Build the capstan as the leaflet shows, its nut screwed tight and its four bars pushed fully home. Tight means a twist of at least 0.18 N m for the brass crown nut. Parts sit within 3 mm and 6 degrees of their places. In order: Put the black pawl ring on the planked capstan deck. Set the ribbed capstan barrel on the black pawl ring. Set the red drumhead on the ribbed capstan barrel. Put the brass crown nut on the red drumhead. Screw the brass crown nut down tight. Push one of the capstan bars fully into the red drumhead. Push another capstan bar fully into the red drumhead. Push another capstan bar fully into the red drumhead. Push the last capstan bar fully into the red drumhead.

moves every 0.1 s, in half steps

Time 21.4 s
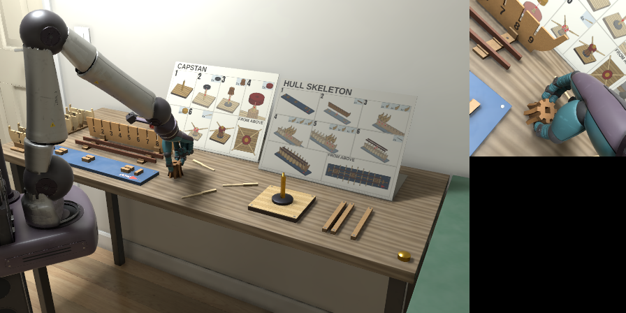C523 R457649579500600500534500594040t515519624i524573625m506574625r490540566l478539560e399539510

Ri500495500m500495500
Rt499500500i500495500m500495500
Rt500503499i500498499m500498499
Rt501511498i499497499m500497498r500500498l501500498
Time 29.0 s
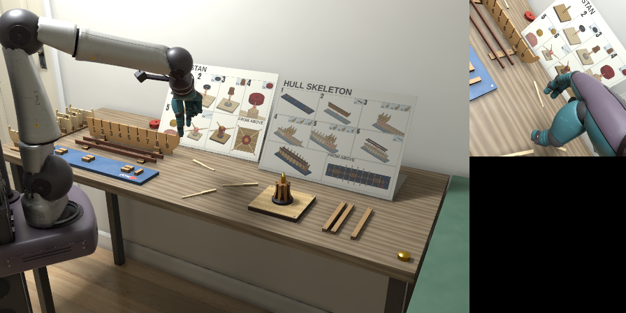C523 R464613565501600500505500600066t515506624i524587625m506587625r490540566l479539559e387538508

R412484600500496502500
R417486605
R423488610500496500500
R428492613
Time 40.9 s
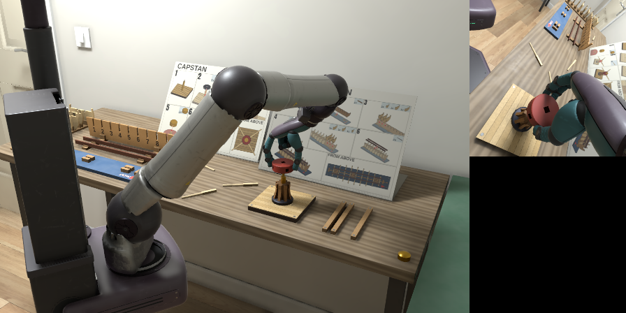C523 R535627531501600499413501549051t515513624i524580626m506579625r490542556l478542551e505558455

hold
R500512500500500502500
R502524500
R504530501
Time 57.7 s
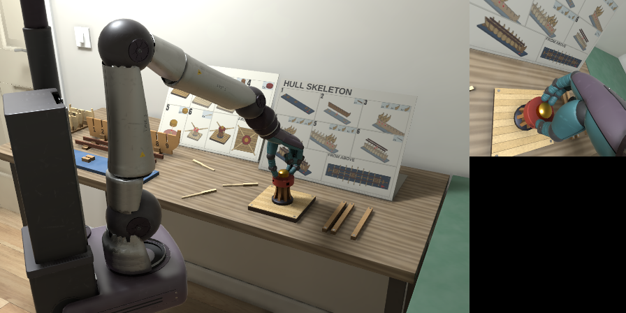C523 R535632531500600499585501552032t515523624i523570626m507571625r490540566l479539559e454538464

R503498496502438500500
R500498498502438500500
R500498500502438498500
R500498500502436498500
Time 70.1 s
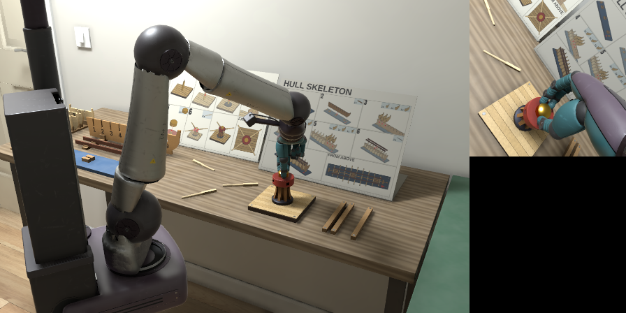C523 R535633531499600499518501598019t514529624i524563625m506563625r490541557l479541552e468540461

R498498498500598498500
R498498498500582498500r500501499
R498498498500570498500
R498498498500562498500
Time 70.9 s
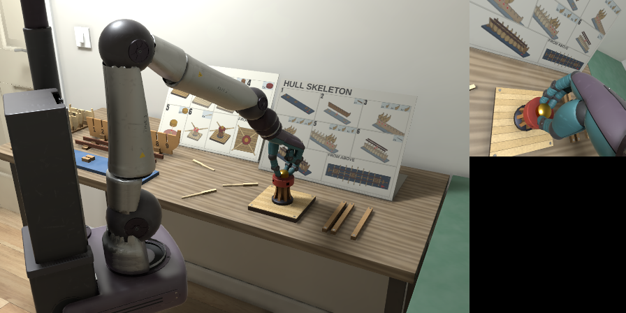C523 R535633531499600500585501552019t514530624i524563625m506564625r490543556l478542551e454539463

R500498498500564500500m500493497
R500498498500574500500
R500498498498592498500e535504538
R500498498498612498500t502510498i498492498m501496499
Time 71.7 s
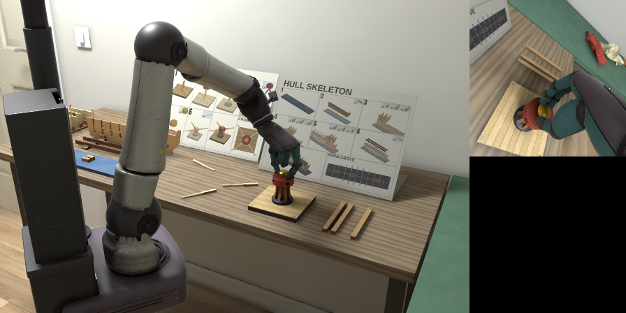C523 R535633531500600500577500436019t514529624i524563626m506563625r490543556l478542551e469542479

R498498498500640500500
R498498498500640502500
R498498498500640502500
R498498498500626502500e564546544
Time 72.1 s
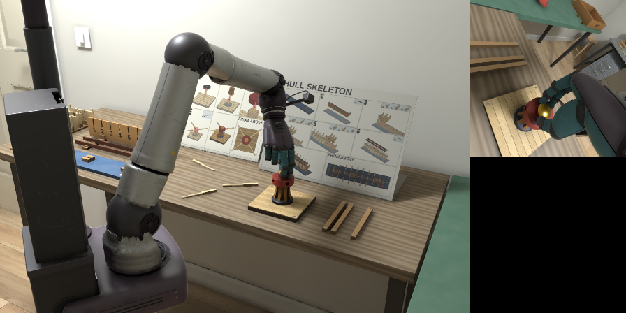C523 R535633531501600500504500400019t515529624i524563626m506563625r490543556l478542551e480550493

R498496498500584502500
R498496498502540502500
Rt502513496i498492497m500496498
R498498498502502500500t502511497i498493498m500496499
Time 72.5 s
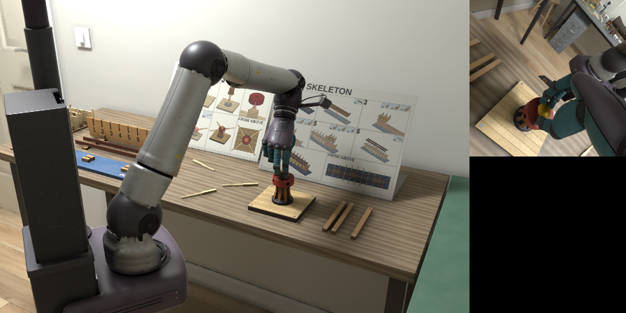C523 R535633531500600499468499405019t515529624i524563626m506563625r490543556l478542551e486554496

Rt502513497i498492498
Rt501509498i499494499m500497499
R498496498500496500500t500502499i500498499m500499499
R498498498500488500500t500498500i500501500m500501500
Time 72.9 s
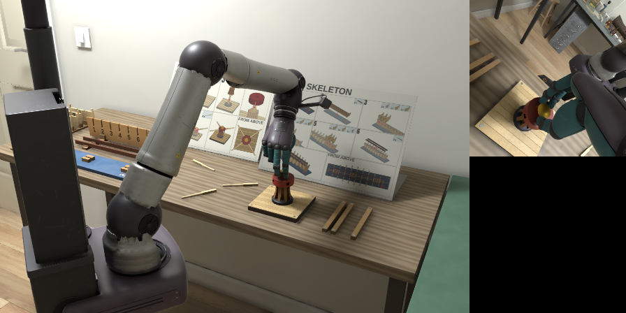C523 R535633531500600500468500405020t515529624i524563626m506564625r490543556l478542551e486554496

R498498498500468500500t500497500i500504500m500504500
R500498498502444500500t500495500i500508500m500506500r500500501l500500501
R500498498502412500500i499507499m500506500r500498504l500499503
R501498496500388500500t500498500i499503499m500503500r500497505l501497504
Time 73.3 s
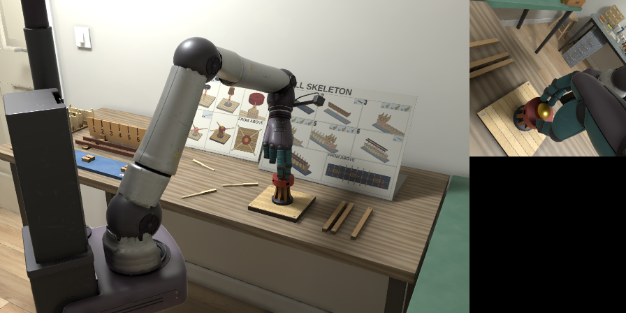C523 R535632531500600500496500400032t515523624i524570626m506570625r490542557l478541552e482551494

R498498498500374500500r500498506l500499504
R498498498500368498500l501500502
R498498498500368498500l501500502
R498498498500366498500r500500502l500500502
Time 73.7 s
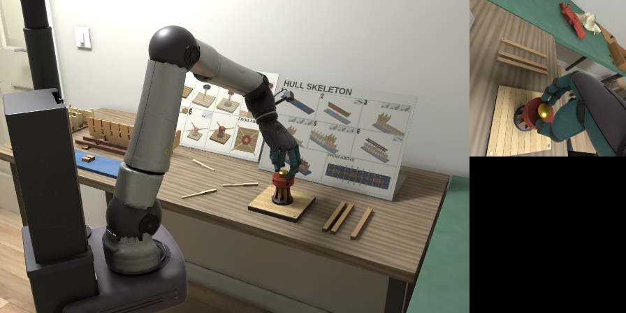C523 R535632531500600500566500425033t515523624i524571625m506571625r490540563l479540556e471544482

R498498498500368500500r500500502l500500502
R498498498500370500500r500500502l500500502
R499498496500382498500r500500502
R499498496502394498500l500500501
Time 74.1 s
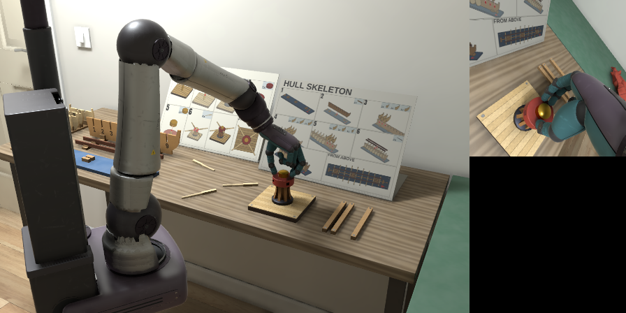C523 R535633531499600499600501492033t515523624i524571625m506571625r490540565l478539558e459539469

R499498496502408498500l500500501
R501498496502422500500
R500498498502432500500
R502496498502438500500
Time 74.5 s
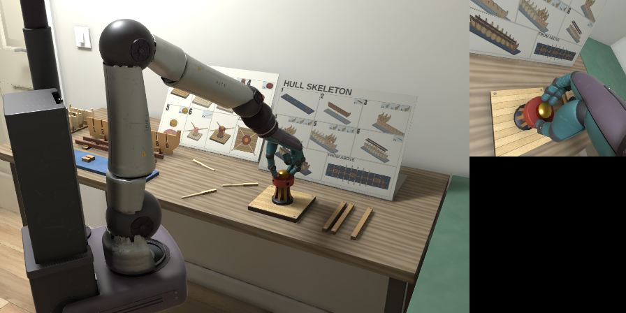C523 R535633531499600499591501541033t515523624i524571625m506571625r490540566l478539559e454539464

R502498498502440498500
R503498496502440498500
R501498496502438498500
R500498498502436500500
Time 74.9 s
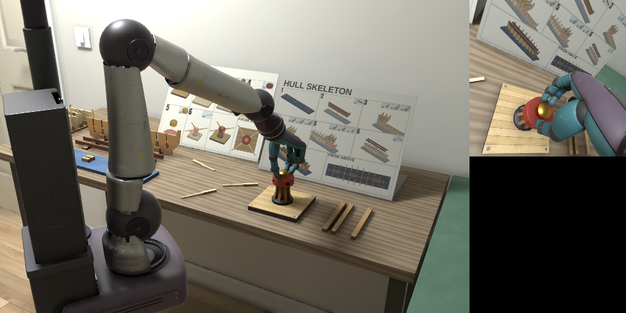C523 R535633531500600500574500567033t515523624i524571625m506571625r490540566l478539559e455539464

R500498500500434500500e540502492
R500498500500422500500
R500498498502406500500
R500498498502390500500
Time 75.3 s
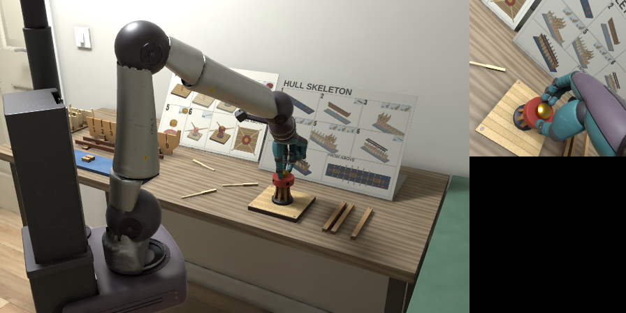C523 R535632531500600499534501594033t515523624i524571625m506571625r490540566l478539559e463539462

R500498500502378500500e618530481
R500498498502370500500
R499500496500368500500
R499500496500366502500
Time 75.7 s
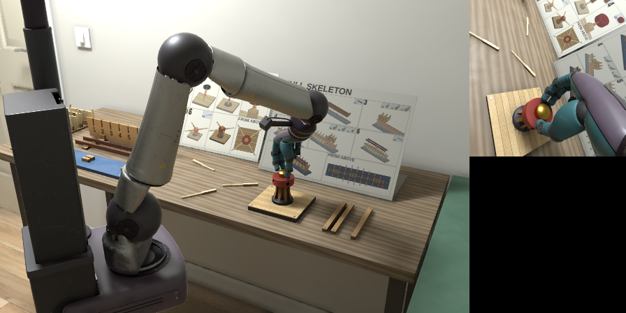C523 R535632531501600500461500592033t515523624i524571625m506571625r490540566l478539559e484545460

R498502498498366502500
R500502498498366502500
R500502498498368500500
R498500498498392500500
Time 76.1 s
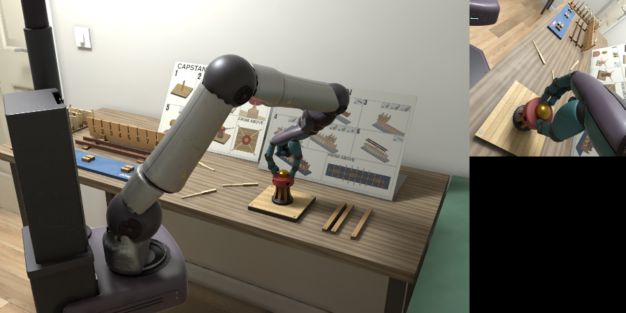C523 R535632531500600501407500537033t515523624i524571625m506571625r490540566l478539559e502556464

R498500500498432500500
R498500498
hold
hold
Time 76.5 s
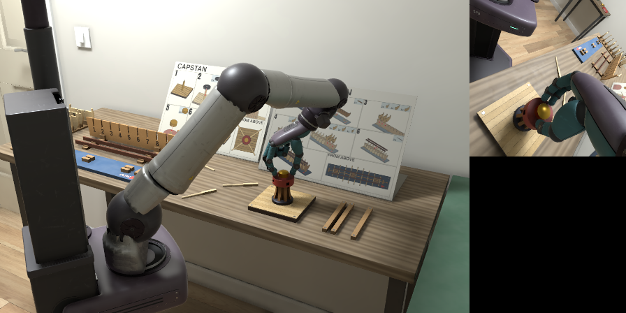C523 R535632531500600500400500508033t515523624i524571625m506571625r490540566l478539559e507560468

hold
Rt500505500i500496500m500496500
hold
Ri500496500m500496500
Rt500504500i500496500m500495500
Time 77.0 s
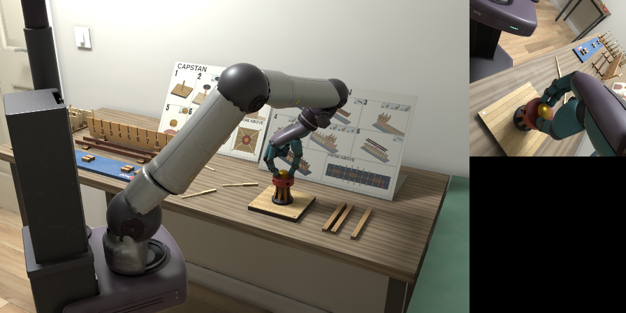C523 R535632531500600500400500508025t515527624i524567625m506567625r490540566l478539559e507560469

Rt500499500i500496500
Ri500496500m500498500
Rt500502500i500501500m500499500
Rt501511498i499497499m500496498r500500499l501500499
Rt502519495i499493498m500492497r500500497l501500497
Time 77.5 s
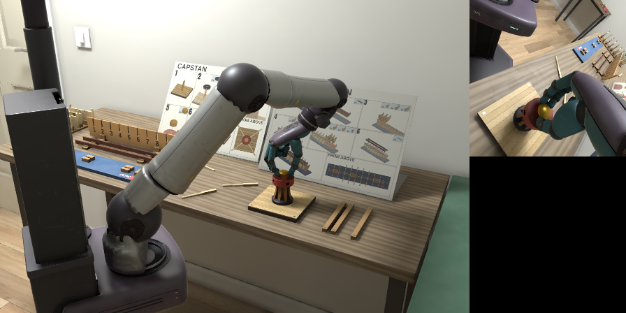C523 R535632531500600500400500508022t515528625i524564625m506565625r490540566l479539559e507560469

Rt502523492i499490497m500489495
R498498500500524500500r500500497l500500497
R498498500500570500500i498490497m499488495r500500497
R498498498500610500500r500500497l500501498
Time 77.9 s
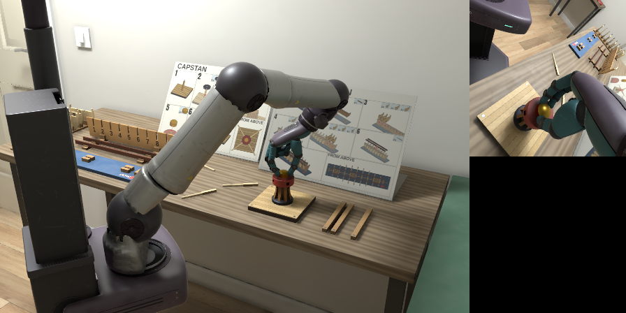C523 R535632531500600500402500522019t515530624i524563625m507564625r490540562l479540555e505558467

R498498498500632500500r500500497l501501498
R498498500502638500500
R498498500502640498500t501522493r500501497l500501498
R498498500500640498500
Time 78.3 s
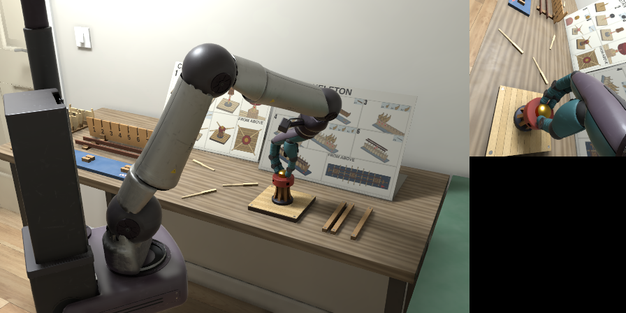C523 R535632531499600500448500585019t515529624i523562625m506563625r490540559l479541553e489547460

R500498500500640498500
R500498498500632498500i499491497r499501499l500501499
R500498498502618498500
R501498496500606498500
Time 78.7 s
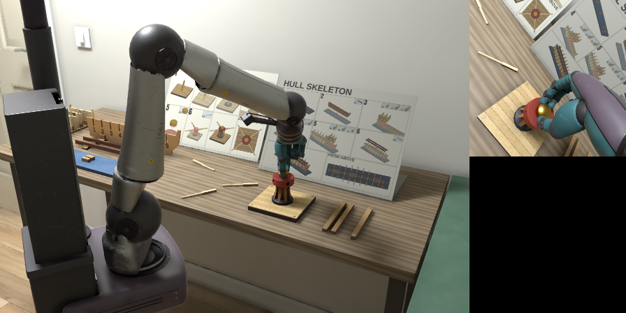C523 R535632531499600500524501597019t514529624i524562625m506564625r490541557l478542552e466540461

R500498498500592498500r500501499
R500498498500578498500
R500498498500566498500
R500498498500562500500
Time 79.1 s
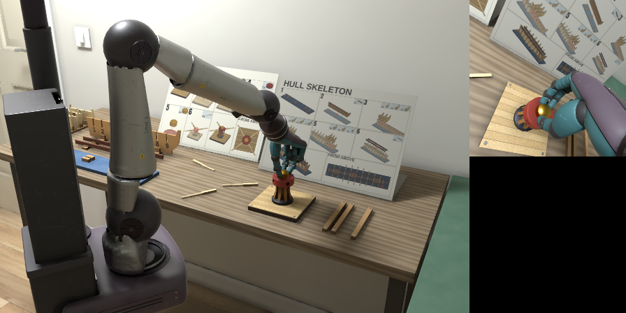C523 R535632531500600500568500574019t515530624i524562625m506564625r490542556l478542551e456539463

R500498498500562500500
R500498498500562500500
R501498496500562500500
R501498496500564500500
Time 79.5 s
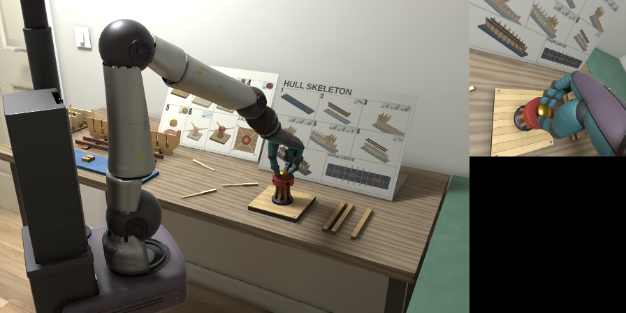C523 R535632531499600500589501545019t514530624i524562625m506564625r490542556l478542551e454539464

R501498496500566498500
R501498496500578498500e522502526
R501498496500596498500
R501498496500614498500
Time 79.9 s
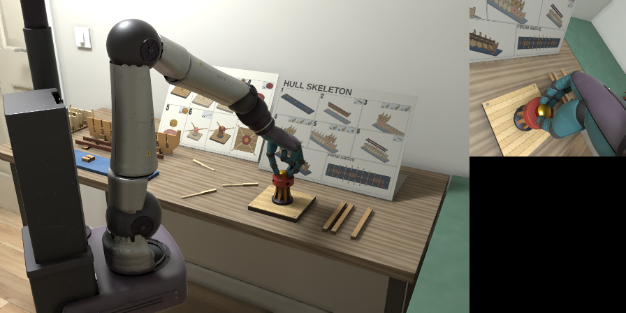C523 R535632531499600500600501502019t515530624i524563625m506564625r490542556l478542551e458539467

R501498496500628498500
R501498496500636500500
R501498496500638500500
R499498496498640500500
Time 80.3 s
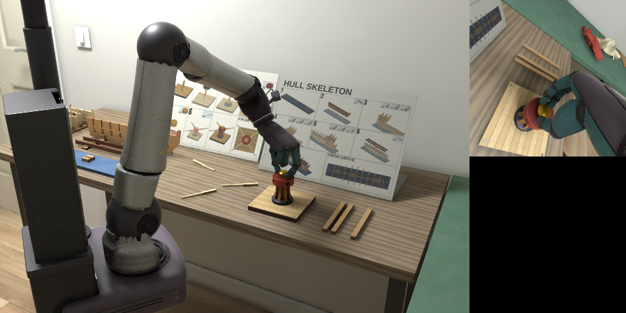C523 R535632531500600501573500431019t515529624i524562625m506564625r490542556l478542551e470543480

R499498496498640502500
R499498496500642502500
R499498496500640502500
R496498497500622502500
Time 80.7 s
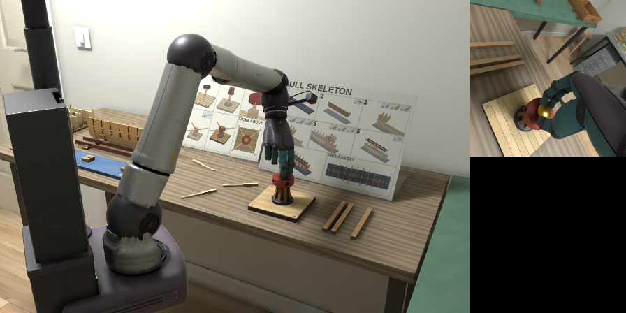C523 R535632531501600500498500400019t513529624i524562625m506564625r490542556l478542551e481551494

R496498497500580502500
hold
Rt506522492r500501499
hold
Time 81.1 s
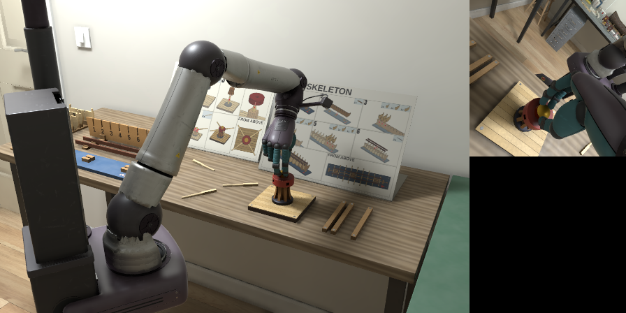C523 R535632531500600499464499407016t512531624i524561624m506563625r490542556l478542551e486554497

Rt505518494i498494498m500491496
Rt502508498i499497499m500495498
R501506496502496500500t499500500i500499500m500499500
R501506496502486500500t499497500i500502500m500502500
R500506498502466500500t499495500i500504500m500505500e494492489
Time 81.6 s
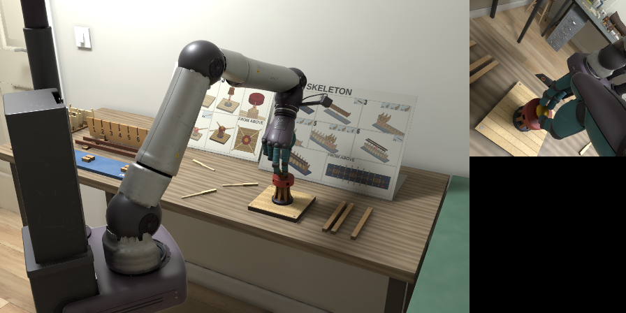C523 R535631531500600499466500406015t513531623i524560624m505562625r490543556l478542551e485554497

R498508498502438502500t500494500i500507500m500507500r500499502l500499501
R498506498502404500500t501494501i500508501m501507501r500497503l500500503
R498502498500380500500t502494501i500507501r500498506l500499504
R498498498500366500500i500503501r500499504l501498506
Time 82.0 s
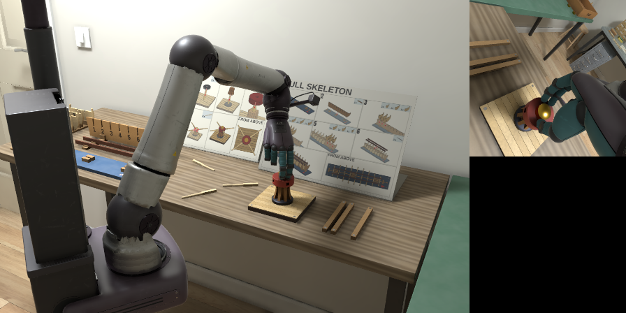C523 R535633531500600500512500401031t514524624i524569625m506570625r490540559l478542554e480549492

R498498500500362500500t501499501r500500503l501498504
R498500500500360500500t501501500r500500502l500500502
R498500500500376498500r500500502l500500501
R498498498500418498500t500501500r500500502
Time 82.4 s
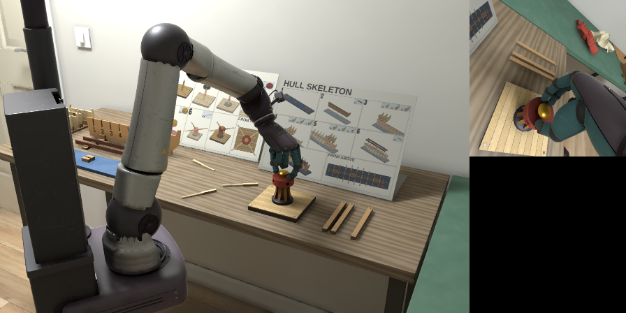C523 R535633531500600499580500440033t515523624i524570625m506571625r490540563l478540558e468542479

Rr500500502
Rr500500502l500499501
hold
Rr500500501
Rt500505500i500495500m500495500
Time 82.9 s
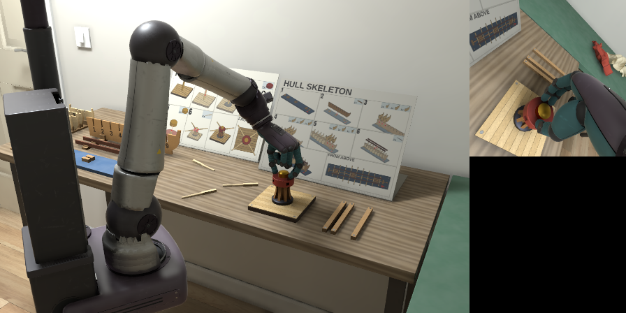C523 R535633531500600500589500454032t515523625i524570625m506571625r490540566l478539559e465541476

Rl501500500
Rt500505500i500495500m500495500
Rt500505500i500495500m500495500
Rt500500499i500497500m500495500
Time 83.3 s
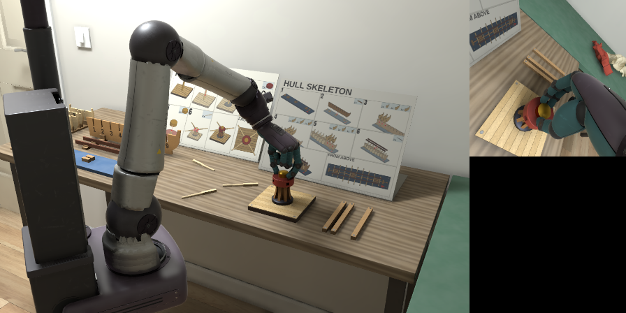C523 R535633531500600500589500454023t515528625i524565626m506565626r490540566l479539559e465541476

Rt500503499m500498499
R498500498t501516496i499493498m500494497r500500498l500500499
Rt503527491i498488496m499489495r500500497l500500497
R498500498500514500500t504532487i498484494m499486493r500500497
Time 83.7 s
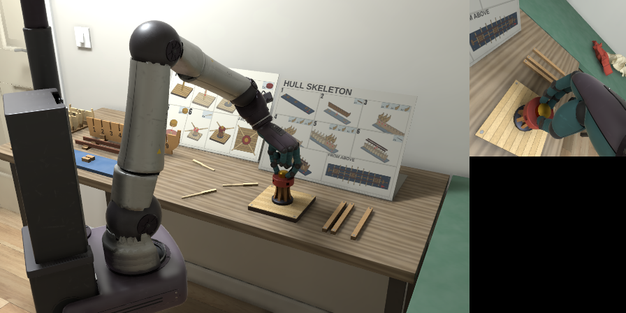C523 R535633531500600500589500454019t515530624i524564626m506563625r490540564l479539557e465541476

R500498498500550500500t504530488m499486494r500500497l501501497
R500498498500584500500t504530488i497483494r500500497
R500498498500608500500r500500497l501501498e563532566
R500498498500614500500t508530488r500500497l500500498
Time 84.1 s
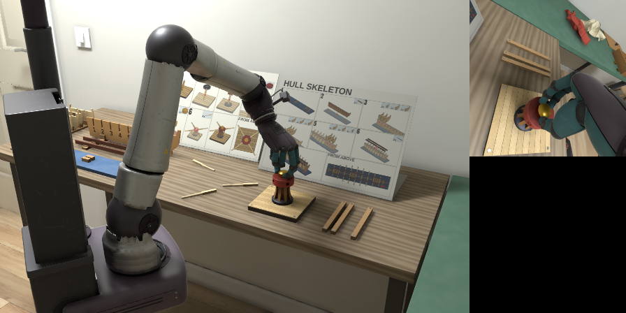C523 R535633531500600500557500418017t511530624i525562625m506563625r490540560l479540554e472544483

R501498496500616500500
R499498496500616500500t510530488m500485494r500501497l500500498
R499498496500616500500
R498498498500602502500t514531488i497486495m499485493l500501498
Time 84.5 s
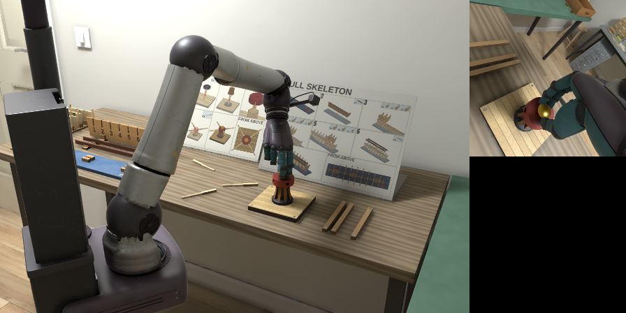C523 R535633531501600500492500400017t507531623i525561625m507564626r491541557l479540552e481551493

R498498498500566502500
R500498498t517530488i496485494r499501499l500501499
R501498496502510500500t519529488i495484494
hold
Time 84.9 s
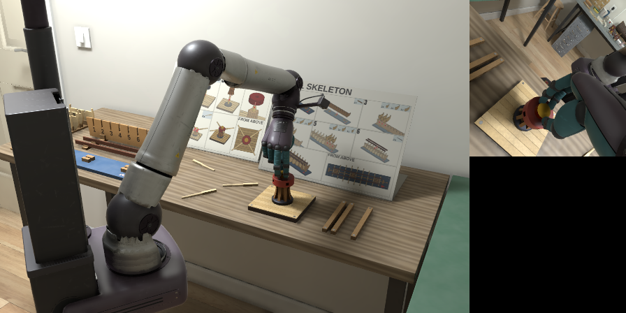C523 R535633531500600499473499404015t506532623i525562625m506561625r490542556l478541551e485553496

Rt520530487i495483493r500502499
hold
R505498497t520530487i497481493m500490496
Rt515528489i498482494
Rt509516495i498493499m500492495r500500501
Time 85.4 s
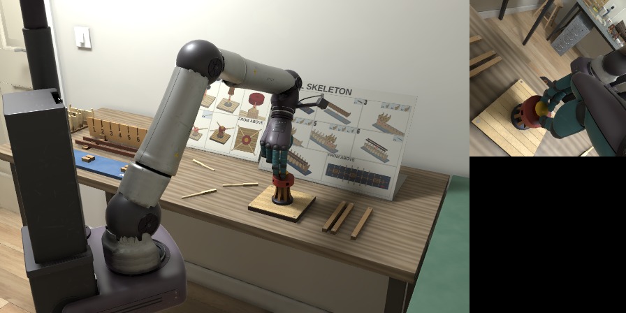C523 R534633532499600500472499404014t511532624i523564626m506558623r490543555l478541551e485553496

Rt507496503i499513503m499485479r500499502l500500501
Rt502469502i494533500m500482462r500498506l501498502
Rt501461499i495537498m500485459r500498508l500499504
Rt501467497i495526496m501498472r500499504l501498507
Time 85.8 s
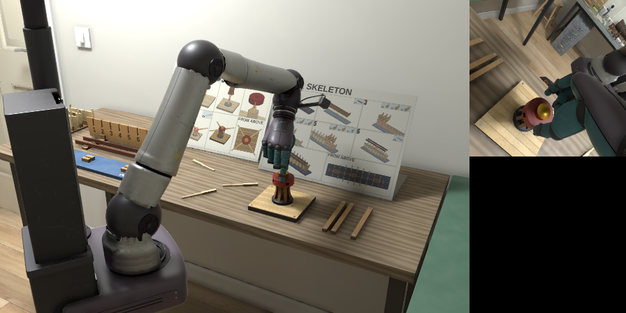C523 R535633531500600500471500404046t513506626i518593627m506541588r490541561l479540553e485554496

Rt502482497i497512497m501502487r500500502
Rt502492498r500500502
Ri499503499r500499503l500500502
Rm500500499r500500502
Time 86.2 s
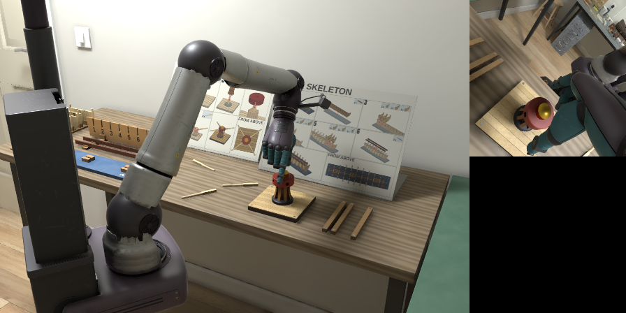C523 R535633531500600500472500404071t515488623i516605624m506544575r490541565l479539559e485554496

Rr500500501
R498498498t500506502i499494502
R488486510500496500500t500516501i499483499
R474474524500490500500t500516500i500485500
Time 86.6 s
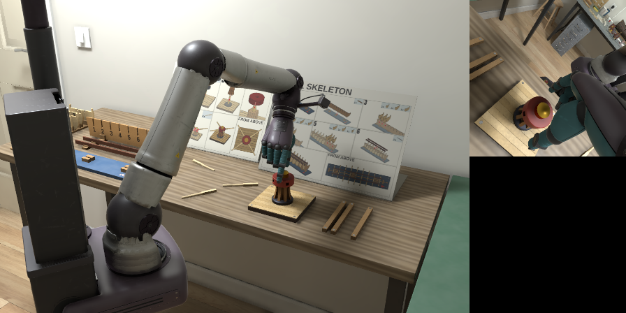C523 R534632532500600500473500404054t515499625i515592625m506544574r490541566l479539560e485553496

R452484549500484500500t500510497i500489494
R435508571500480500500t500507492i501488483e488506526
R425536584500478500500t501511485i501489484e492516539
R422550587500478500500t501510486i502491490
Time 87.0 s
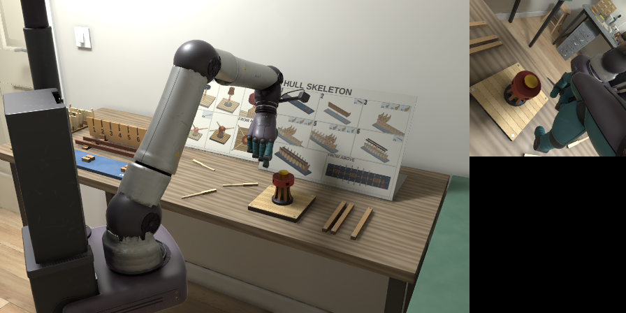C523 R525633542500600499482499402035t515511616i516578610m506544574r490541566l479539560e483554500

R425562582500478500500t501511490i501490498e477526559
R428570578502478500500t501511496i501488500e474528563
R440578562502478500500t501512499i500495500
R457580544502478500500t501509500i501495500
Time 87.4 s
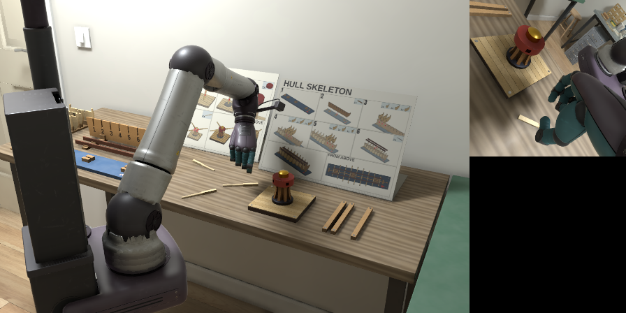C523 R512646557500600499497499400014t517526607i517567608m506544574r490541566l479539560e479559510

R476560523500484500500
R489532508t500495499i501495499l500500499
Rt500495500i500499500l501500500
R498500498t500501500l501500500
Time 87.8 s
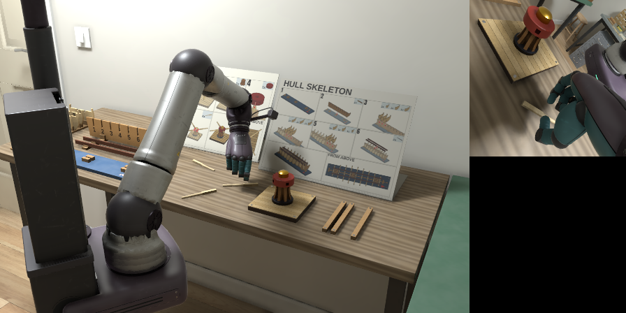C523 R510652559500600499502499400013t517525607i518563608m506544574r490541566l479539560e479561514

hold
hold
R498514498
R496532497t500501500
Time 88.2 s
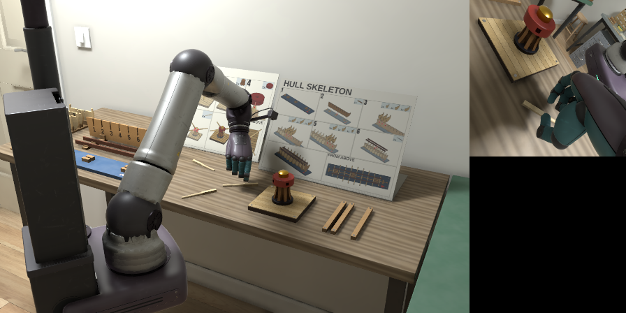C523 R510654560500600499502499400009t517529607i518563608m506544574r490541566l479539560e479562514

R496542497502500500500
R498538500
R498524498
hold
